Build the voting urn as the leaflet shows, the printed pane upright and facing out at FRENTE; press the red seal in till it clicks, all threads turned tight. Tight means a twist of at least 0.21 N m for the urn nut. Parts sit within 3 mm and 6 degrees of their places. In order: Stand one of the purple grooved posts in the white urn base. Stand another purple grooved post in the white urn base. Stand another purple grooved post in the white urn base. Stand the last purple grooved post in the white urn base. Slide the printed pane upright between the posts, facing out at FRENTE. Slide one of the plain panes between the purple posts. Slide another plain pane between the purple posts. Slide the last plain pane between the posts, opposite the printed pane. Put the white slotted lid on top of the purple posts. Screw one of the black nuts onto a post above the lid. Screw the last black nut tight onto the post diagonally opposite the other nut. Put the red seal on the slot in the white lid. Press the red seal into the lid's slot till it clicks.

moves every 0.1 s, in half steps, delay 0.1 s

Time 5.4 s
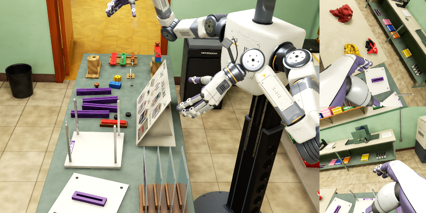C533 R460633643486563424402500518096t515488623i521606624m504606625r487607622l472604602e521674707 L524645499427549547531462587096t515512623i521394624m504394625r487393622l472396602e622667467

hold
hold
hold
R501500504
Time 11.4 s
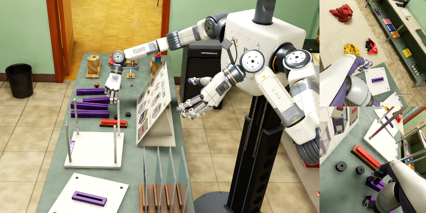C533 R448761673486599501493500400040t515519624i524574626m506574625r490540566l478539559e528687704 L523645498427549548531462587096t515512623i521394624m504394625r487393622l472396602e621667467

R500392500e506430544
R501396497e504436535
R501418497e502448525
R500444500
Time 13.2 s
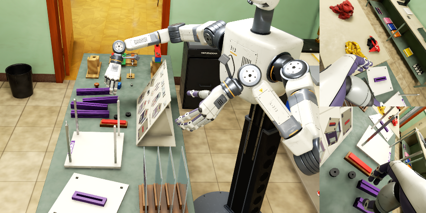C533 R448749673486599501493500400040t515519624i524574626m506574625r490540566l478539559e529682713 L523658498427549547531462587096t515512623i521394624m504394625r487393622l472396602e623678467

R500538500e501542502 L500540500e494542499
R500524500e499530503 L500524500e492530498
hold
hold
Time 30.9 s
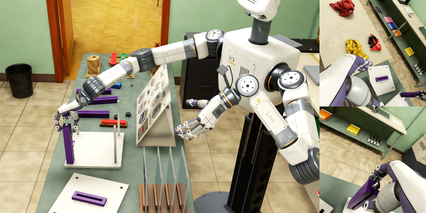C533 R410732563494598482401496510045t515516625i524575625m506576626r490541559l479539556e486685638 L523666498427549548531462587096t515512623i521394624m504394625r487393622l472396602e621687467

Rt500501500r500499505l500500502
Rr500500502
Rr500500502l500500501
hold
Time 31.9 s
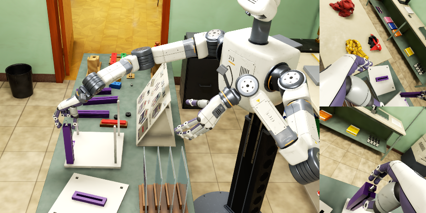C533 R410727563494598482401495510044t515517625i524576626m506576626r490540566l478539560e486683638 L523666498427549548531462587096t515512623i521394624m504394625r487393622l472396602e621687467

R500456500
R500478500
hold
hold
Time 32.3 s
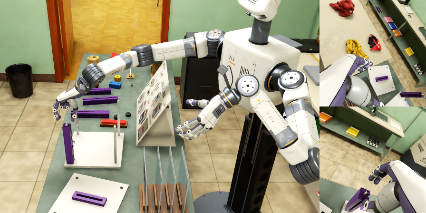C533 R410718563494598482401495510044t515517625i524576626m506576626r490540566l478539560e485680638 L523666498427549548531462587096t515512623i521394624m504394625r487393622l472396602e621687467

R500498500
R500490500e498486501 L500490500e500490500
R500474500e499470503 L500476500e500474500
R500458500e498456501 L500458500e497458499
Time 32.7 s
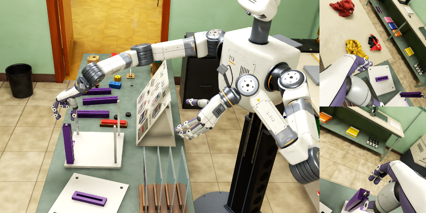C533 R410717563494598482401495510044t515517625i524576626m506576626r490540566l478539560e485679638 L523664498427549548531462587096t515512623i521394624m504394625r487393622l472396602e621687466

R500448500e500454500 L501448502e494452499
R500448500e500456500 L501446502e494454499
R500454500e500458500 L500454500e497456499
R500460500e501460502 L499460498e500460500
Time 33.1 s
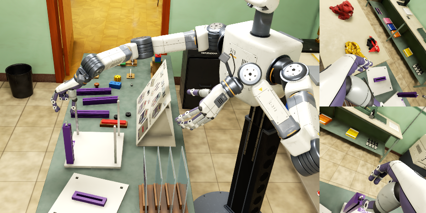C533 R410708563494598482401495510044t515517625i524576626m506576626r490540566l478539560e484670639 L523656498427549547531462587096t515512623i521394624m504394625r487393622l472396602e620678466

R500462500e501460502 L499462498e503460501
R500458500e500456500 L500458500e501458502
R500462500e501456502 L501462502e506458501
R500476500e501468502 L501476502e508470502
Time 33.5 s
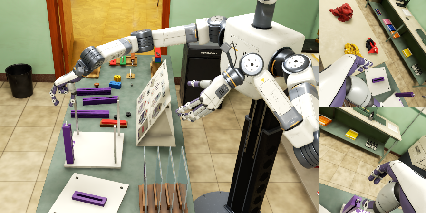C533 R410699563494598482401495510044t515517625i524576626m506576626r490540566l478539560e484662639 L523647498427549548531462587096t515512623i521394624m504394625r487393622l472396602e620670466

hold
hold
hold
hold
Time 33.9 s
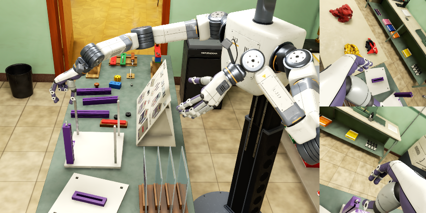C533 R410697563494598482401495510044t515517625i524576626m506576626r490540566l478539560e485658639 L523645498427549548531462587096t515512623i521394624m504394625r487393622l472396602e622666467

hold
R504502509501492494500t500502500i500499500m500499500
R507508522503482491500t501507499i500497500m500496499r500500499l501500499
R512516540504468485500t500502500i500499500m500499500r499500500l501500500
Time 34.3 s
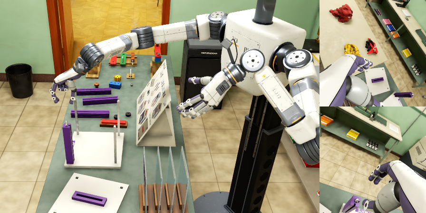C533 R410697563495598482400496509044t515518625i524576626m506576626r490540566l478539560e485658639 L523645498427549548531462587096t515512623i521394624m504394625r487393622l472396602e621666467

R516522549504458481500i500499500m500499500r499500500
R519528564504450478500r500500501
R523534571503446479500
R525540577501442483500
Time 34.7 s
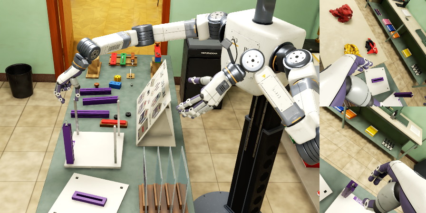C533 R414702574513598487403510479039t515520625i524574625m506574625r490540566l479539560e485660648 L523645498427549548531462587096t515512623i521394624m504394625r487393622l472396602e621666467

R526544579497440485500
R528550585494438492500
R530556588491438497500
R532560594489440502500 L500500500
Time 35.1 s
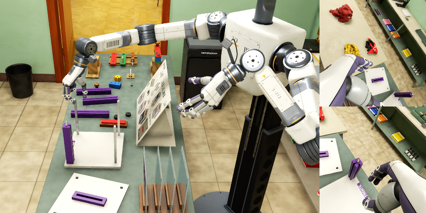C533 R420711590525597493419516443040t515520625i524574625m506574625r490540567l479539560e488663661 L523645498427549548531462587096t515512623i521394624m504394625r487393622l472396602e621666467

R532564594487444506500
R531566597486448512500
R530570595487452516500e538520568
R529570594488456522500
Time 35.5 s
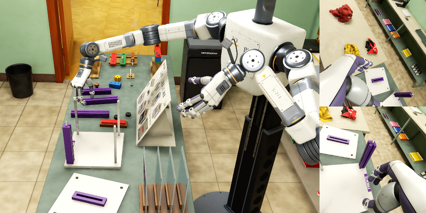C533 R425723609522597493445507417040t515520625i524574625m506574625r490540567l479539560e494669675 L523645498427549548531462587096t515512623i521394624m504394625r487393622l472396602e621666466

R528570592491460526500
R528572592493464529500
R528574592494466531500
R527576590497468536500
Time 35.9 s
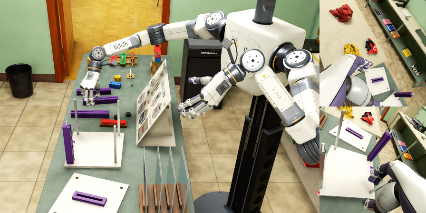C533 R430737626507599491468494406040t515520625i524574625m506574625r490540567l479539560e502673687 L523645498427549548531462587096t515512623i521394624m504394625r487393622l472396602e621666466

R524578590501470538500
R523578588506472542500
R522580587509474542500
R518578582514476543500
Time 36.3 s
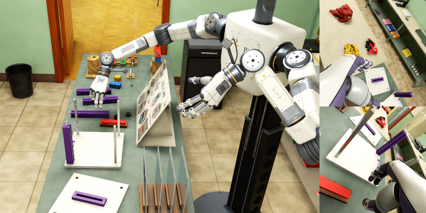C533 R434752644483598491489489401040t515520625i524574625m506574625r490540567l479539560e511676696 L523645498427549548531462587096t515512623i521394624m504394625r487393622l472396602e621666466

R514570572517478539500
R511556555517484532500
R507538539512488521500
R503520519506494513500
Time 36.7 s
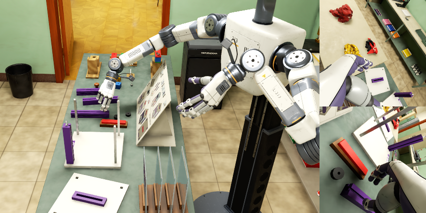C533 R436765657461592497503498400040t515520625i524574625m506574625r490540567l479539560e518680701 L523645498427549548531462587096t515512623i521394624m504394625r487393622l472396602e621666466

hold
R500500500
hold
hold
R500512500
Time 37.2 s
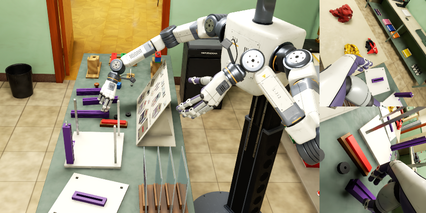C533 R436766659458591498505500400040t515520625i524574625m506574625r490540567l479539560e520681701 L523645498427549548531462587096t515512623i521394624m504394625r487393622l472396602e621666466

R502526499e496512486
R501540497
R499544498
R500542500
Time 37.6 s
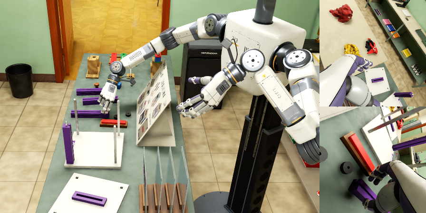C533 R436770659458591498505500400040t515520625i524574625m506574625r490540567l479539560e519683699 L523645498427549548531462587096t515512623i521394624m504394625r487393622l472396602e622666467

R500530500
R500516500
hold
hold
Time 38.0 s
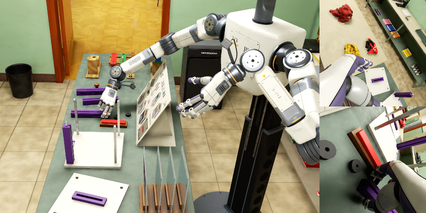C533 R436777658458591498505500400040t515520625i524574625m506574625r490540567l479539560e519688695 L523645498427549548531462587096t515512623i521394624m504394625r487393622l472396602e622666467

hold
Rt500506500i500495500m500495500
hold
Rt500506500i500495500m500495500
Rt500506500i500494500m500495500
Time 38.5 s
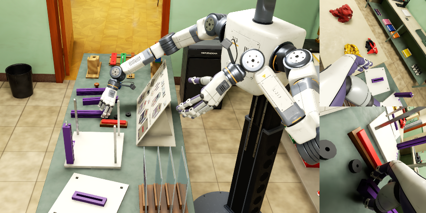C533 R436777658458591498505500400032t515524625i524571626m506571625r490540567l479539560e519688695 L523645498427549548531462587096t515512623i521394624m504394625r487393622l472396602e622666467

Rt500506500i500495500m500495500
Rt500502499i500499499m500499499
Rt501507498i499498499m500498499r500500498l500500499
Rt501509497i499497499m500497498r500500497l500500497
R500500500l501500497
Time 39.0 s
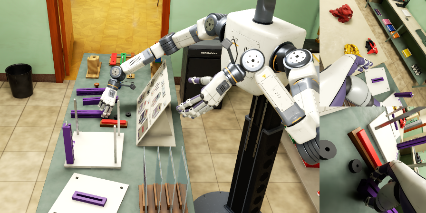C533 R436777659458591498505500400027t515526625i524568625m506568625r490540566l479539560e519688695 L523645498427549548531462587096t515512623i521394624m504394625r487393622l472396602e622666467

Ri500496499r500500497
Rr500500497l501501497
hold
Rr500500497
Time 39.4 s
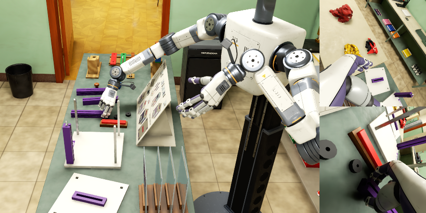C533 R436777659458591498505500400026t515527624i524568625m506568625r490540562l479539556e519688695 L523645498427549548531462587096t515512623i521394624m504394625r487393622l472396602e622666467

R500496500r500500497l500500498
R498480501501500494500
R496460501502500492500
R493436500501500487500r500501499l500501499
